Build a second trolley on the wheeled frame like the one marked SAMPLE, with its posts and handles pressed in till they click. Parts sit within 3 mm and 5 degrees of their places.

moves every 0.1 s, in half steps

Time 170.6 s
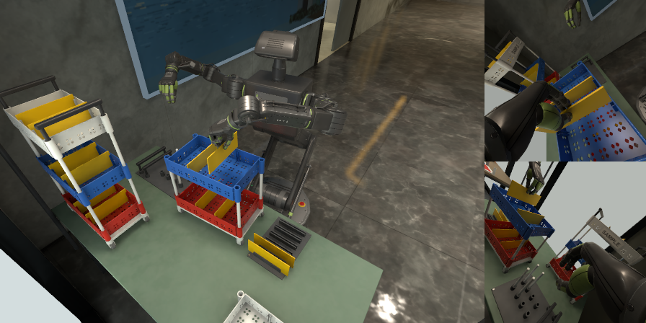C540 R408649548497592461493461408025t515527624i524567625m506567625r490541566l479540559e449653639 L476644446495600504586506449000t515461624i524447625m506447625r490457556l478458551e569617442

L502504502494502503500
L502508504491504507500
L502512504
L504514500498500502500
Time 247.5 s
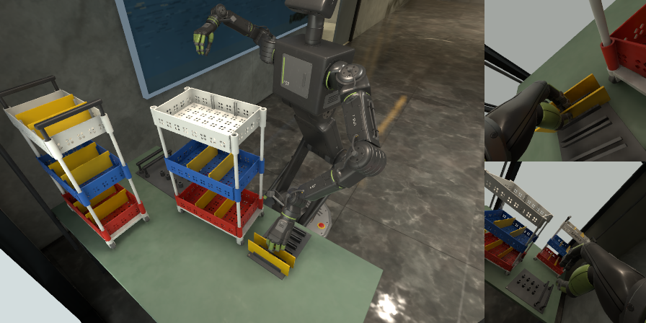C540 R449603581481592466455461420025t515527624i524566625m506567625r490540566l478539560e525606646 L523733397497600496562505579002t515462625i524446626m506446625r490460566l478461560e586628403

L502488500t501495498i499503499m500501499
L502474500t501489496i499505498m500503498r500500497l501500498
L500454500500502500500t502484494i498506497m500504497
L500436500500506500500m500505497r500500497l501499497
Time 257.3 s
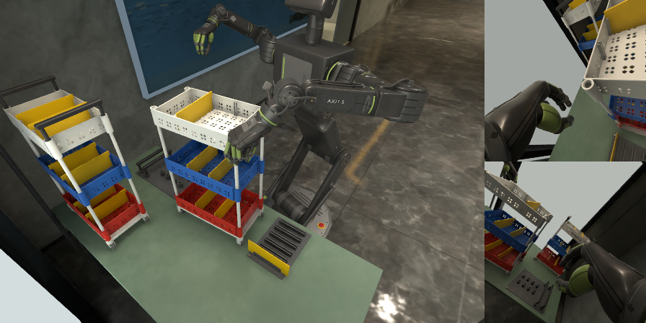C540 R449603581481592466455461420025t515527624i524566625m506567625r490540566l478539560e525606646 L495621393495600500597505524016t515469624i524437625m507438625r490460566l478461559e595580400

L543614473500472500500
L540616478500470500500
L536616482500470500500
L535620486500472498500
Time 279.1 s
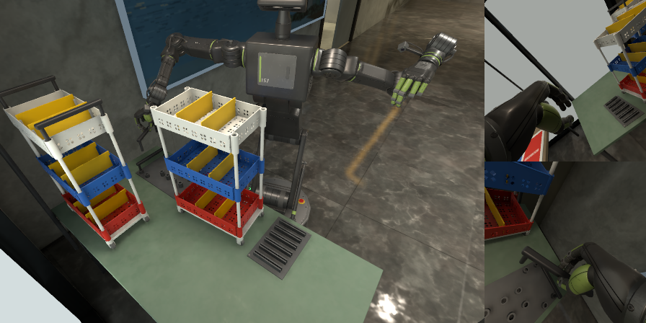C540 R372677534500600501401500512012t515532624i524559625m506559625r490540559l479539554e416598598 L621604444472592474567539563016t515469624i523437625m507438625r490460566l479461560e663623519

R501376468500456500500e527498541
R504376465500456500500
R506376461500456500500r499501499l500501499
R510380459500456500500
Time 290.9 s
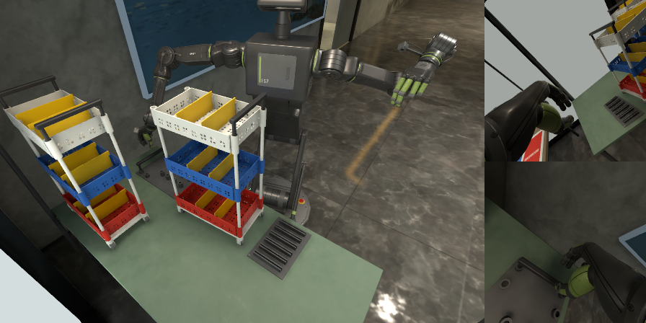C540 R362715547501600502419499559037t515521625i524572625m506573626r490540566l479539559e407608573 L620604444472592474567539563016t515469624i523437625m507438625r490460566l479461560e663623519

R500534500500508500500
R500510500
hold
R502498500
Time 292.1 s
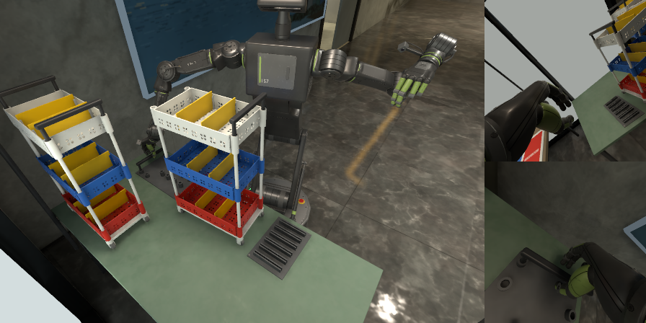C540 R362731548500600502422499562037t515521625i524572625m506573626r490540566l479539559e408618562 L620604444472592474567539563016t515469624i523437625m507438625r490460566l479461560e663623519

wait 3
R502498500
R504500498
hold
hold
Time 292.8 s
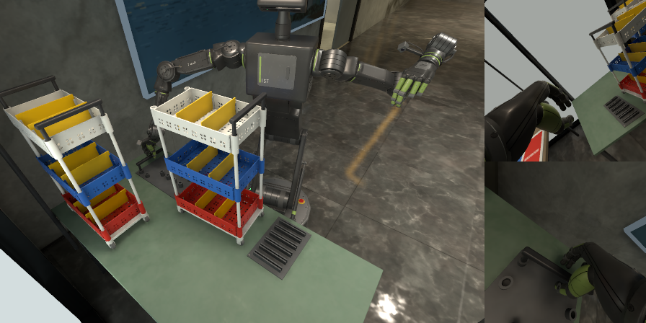C540 R362731547500600502422499562037t515521625i524572625m506573626r490540566l479539559e408618561 L620604444472592474567539563016t515469624i523437625m507438625r490460566l479461560e663623519

R500498500
hold
Rt500506500i500497501m500494500
R498500502498500498500
Rt500506499i500496500m500494499
Rt500506500i500494500m500494500
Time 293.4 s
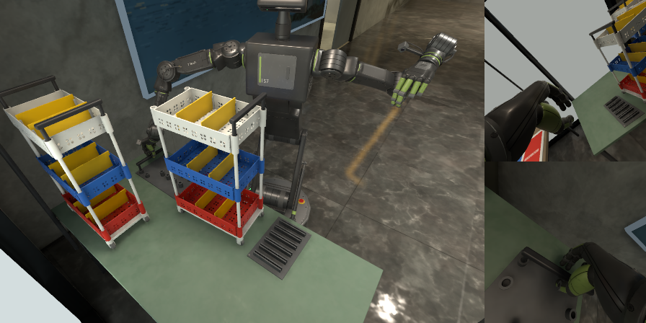C540 R362731547500600501422500562027t515526625i524569626m506567626r490540566l479539559e408618562 L620604444472592474567539563016t515469624i523437625m507438625r490460566l479461560e663623519

R500500500t500505500i500494500m500495500
R500502500i500495500m500495500
Rt500505500i500494500m500494500
Rt500505500i500494500m500497500
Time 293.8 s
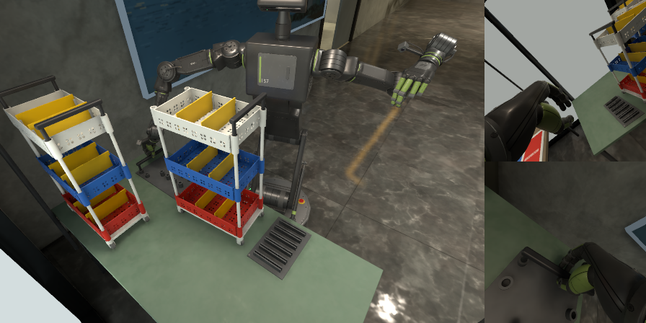C540 R362731547500600501422500562017t515531625i524563626m506562626r490540566l479539559e408619561 L620604444472592474567539563016t515469624i523437625m507438625r490460566l479461560e663623519

Rt500500499i500494500m500500499
Rt500506498i499498499m500497498
Rt501517494i498493497m500492496r500500498l500500498
R500494500t502528490i498489495m500487495r500500497
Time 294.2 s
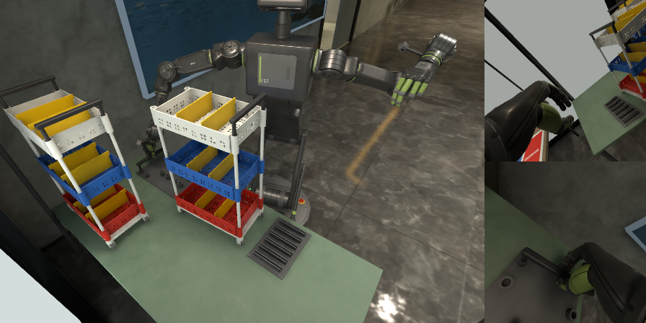C540 R362731547500600501422500562015t515531625i524560626m506561625r490540566l479539559e408619561 L620604444472592474567539563016t515469624i523437625m507438625r490460566l479461560e663623519

R500480500t503530488i498486495m499486494l501500497
R500462498500496500500m499486494r500500497
R498446496500490500500r500500497l501501498
R493432487500482500500l500500498
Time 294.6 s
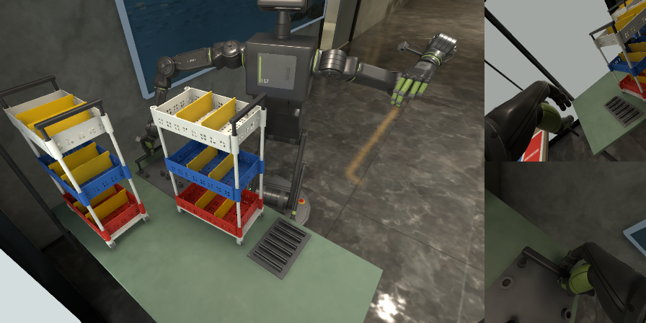C540 R362725547500600501420500560012t515533624i524560626m506560625r490540562l479539556e407614566 L620604444472592474567539563016t515469624i523437625m507438625r490460566l479461560e663623519

R483418470500466500500r500500497l500500498
R477410452500454500500
R474406443500448500500r500501497l500501498
R477406436500446500500
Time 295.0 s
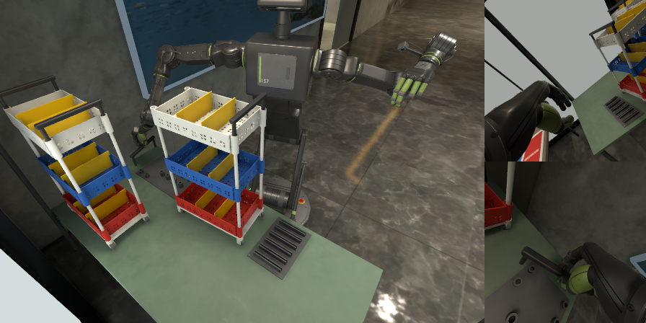C540 R358706538501600501406500533012t515533624i524560626m507560625r490540559l479540554e408605577 L620604444472592474567539563016t515469624i523437625m507438625r490460566l479461560e663623519

R481406436500446500500
R485406435500446500500m499485493r499501498l500501498
R489404435500446500500
R495404436500446500500
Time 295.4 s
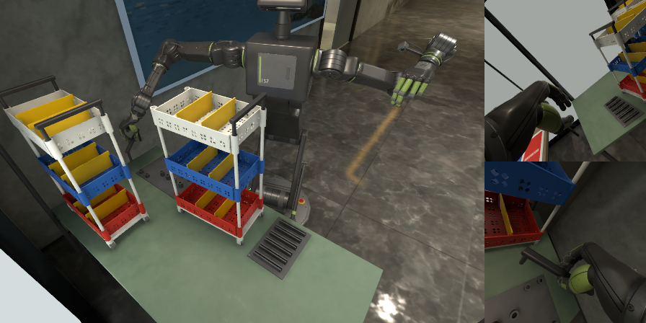C540 R354686524501600502400501494012t515533624i524560626m507560625r490541556l478541552e410602585 L620604444472592474567539563016t515469624i523437625m507438625r490460566l479461560e663623519

R501402437500446500500r500502499l500501499
R505402439500446500500
R512402440500446500500
R518402442500446500500
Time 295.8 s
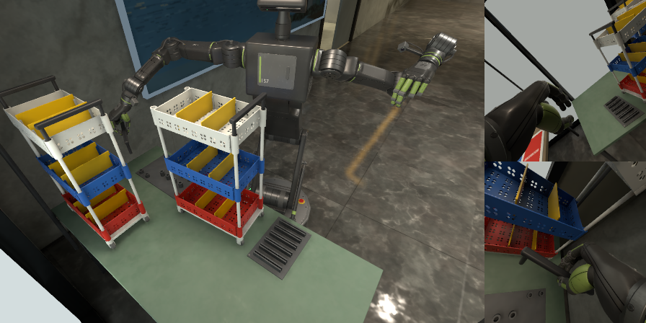C540 R355668512501600502408501460012t515533624i524560626m507560625r490543556l478542551e411600588 L620604444472592474567539563016t515469624i523437625m507438625r490460566l479461560e663623519

R522402445500446500500
R526402447500446500500
R533402448500446500500
R539402452500446500500
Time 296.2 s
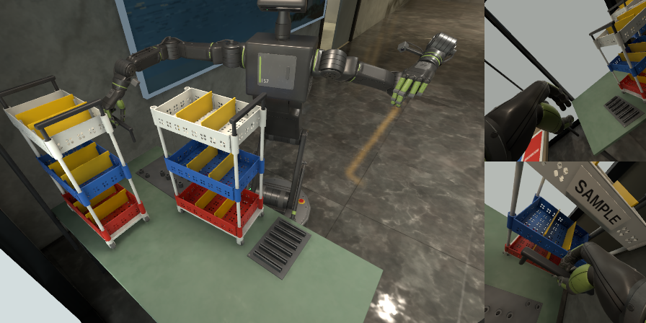C540 R361645499500600501435501424012t515533624i524560626m507560625r490543556l478542551e410599585 L620604444472592474567539563016t515469624i523437625m507438625r490460566l479461560e663623519

R543402455500446500500t504528489
R548402457500446500500
R554406458500446500500
R558408462502446500500e491478451
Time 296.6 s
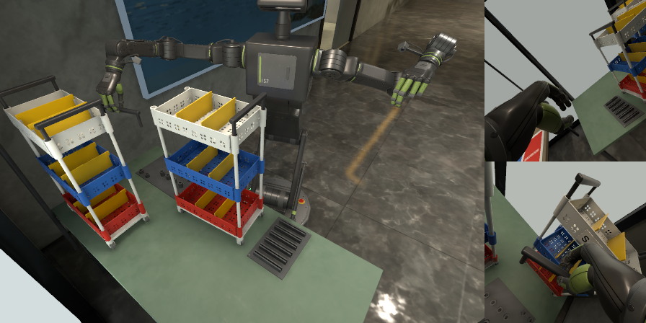C540 R371625489500600501469501405012t516533624i524560626m507560625r490543556l478542551e407598577 L620604444472592474567539563016t515469624i523437625m507438625r490460566l479461560e663623519

R563408465502446500500e492472447
R567410469500446498500e494470448
R571414472500446498500
R576414474500446500500
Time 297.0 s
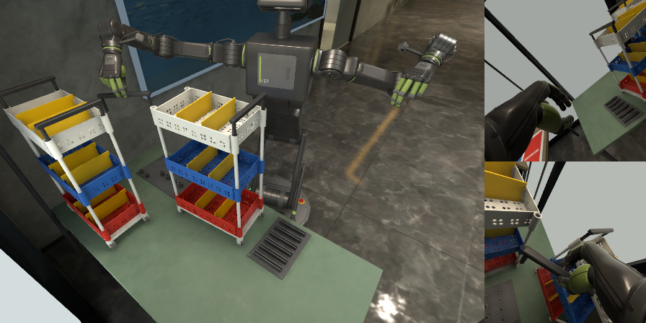C540 R385605482500600501510501400012t516533624i524560626m507560625r490543556l478542551e406591566 L620604444472592474567539563016t515469624i523437625m507438625r490460566l479461560e663623519

R580420477500446500500
R584424481500448500500
R589428482500448500500
R593432486500446500500
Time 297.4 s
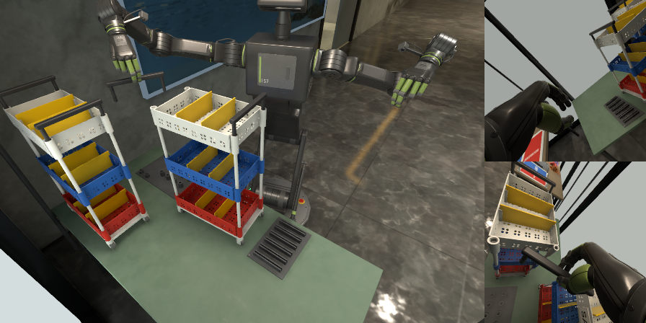C540 R401591478499600501543501410012t516533624i524560626m507560625r490543556l478542551e407584553 L620604443472592474567539563016t515469624i523437625m507438625r490460566l479461560e663623519

R597440489502448498500
R598456493502450498500e513472456
R592486498500452500500e507486473
R574514500500460500500
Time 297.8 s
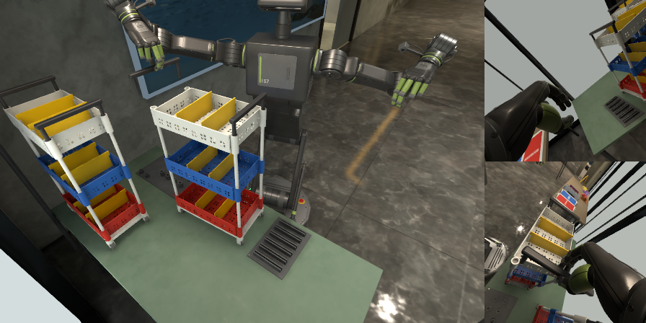C540 R424580476499600501577502436012t516533624i524560626m507560625r490543556l478542551e409579544 L621604443472592474567539563016t515469624i523437625m507438625r490460566l479461560e663623519

R540534502500474498500
R510540503500486498500
R498526504
R498508502
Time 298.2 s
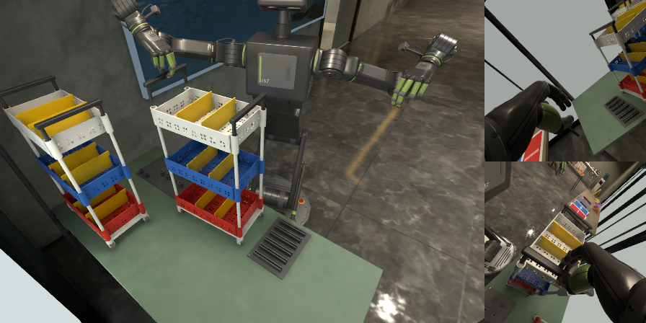C540 R429587476499600501585501447012t516533624i524560626m507560625r490543556l478542551e409583544 L621604443472592474567539563016t515469624i523437625m507438625r490460566l479461560e663623519

hold
R500498502
hold
hold
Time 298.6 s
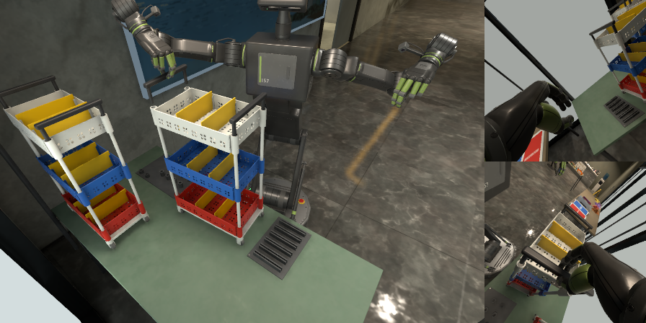C540 R429587476500600501585501447012t516533624i524560626m507560625r490543556l478542551e408583544 L621604443472592474567539563016t515469624i523437625m507438625r490460566l479461560e663623519

hold
hold
R498498504
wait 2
R500508502
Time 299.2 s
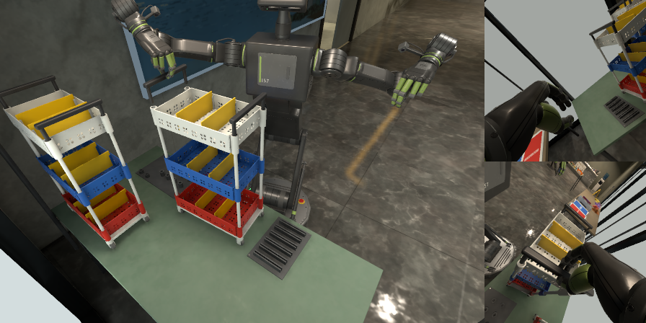C540 R429587476500600501585501447012t516533624i524560626m507560625r490543556l478542551e408583544 L621604443472592474567539563016t515469624i523437625m507438625r490460566l479461560e663623519

R502518502498498498500
R500516502
R498510502498500500500
R500512502
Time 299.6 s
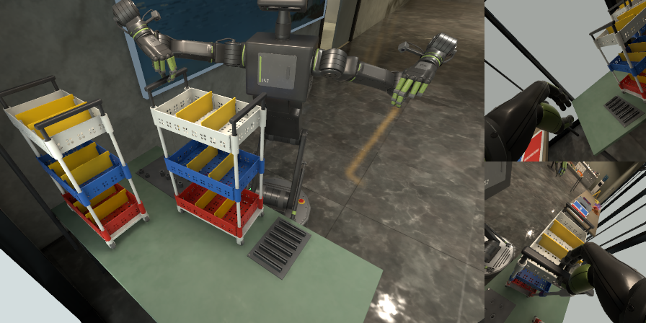C540 R429591476500600500585500447012t516533624i524560626m507560625r490543556l478542551e408585546 L621604443472592474567539563016t515469624i523437625m507438625r490460566l479461560e663623519

R500516502
R500510502
hold
hold
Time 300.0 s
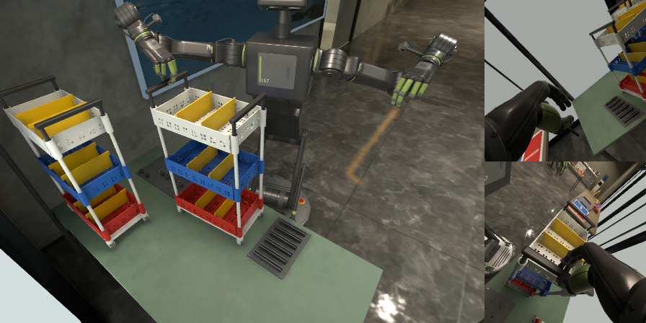C540 R429593476500600500585500447012t516533624i524560626m507560625r490543556l478542551e407586547 L621604443472592474567539563016t515469624i523437625m507438625r490460566l479461560e663623519

R500508502t504533484i497484493m498482490
R500520502t507548470i495475488m497474484r500500501l501499501
R498524500t508552465i494473486m497472482
R498522500t508553463i494472485m496471481
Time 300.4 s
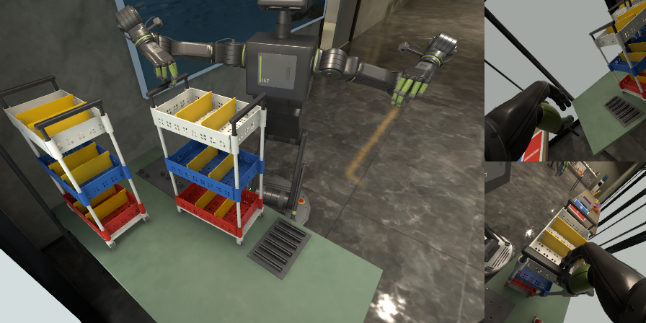C540 R429596476500600499585499447011t516534624i524560625m507560625r490543556l478541551e407588548 L621604443472592474567539563016t515469624i523437625m507438625r490460566l479461560e663623519

R498530500t509552464r500500499
R496538498t508552463i494471485m498472483l500501499
R494538499
hold
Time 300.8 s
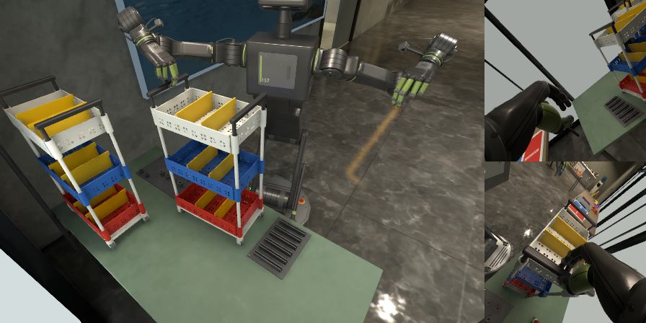C540 R430596476500600497585499447011t515534624i524559625m506559624r490543556l478542551e407588549 L621604444471592474567539563016t515469624i523437625m507438625r490460566l479461560e663623519

hold
R494530497t504531486i497485494m499485493
R494522497t500500501i499500500m500499500
R494516497t500498500i500502500m500502500
R494508499t500497500i500504500m500504500
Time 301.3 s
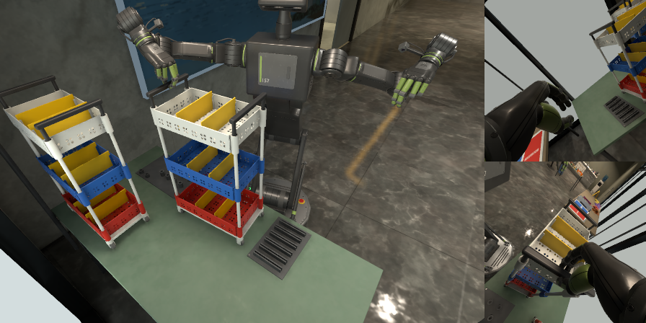C540 R430597476500600499585500447015t515530625i523560625m506560625r490543556l478542551e407588548 L621604444471592474567539563016t515469624i523437625m507438625r490460566l479461560e663623519

R496492500t500491499i501511500m500511500r500499502l500499502
R498480502t500488499i500515500m500515500r500498506
R500462502t500491500i500509500m500509501r500499504l501498506e505480491
R501444506t500497500i500503500r500497504l500499503e508468483
